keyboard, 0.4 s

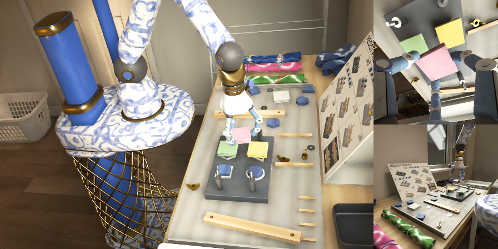R 33 696 881, 1 100 -1, 43 -1 -90, 63, tips 0 -40 146, 33 19 146, -35 20 146. Base. Camera 830, -11 58 81, 98 18 0

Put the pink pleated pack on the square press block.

> a55 f48 s39 e8 x15
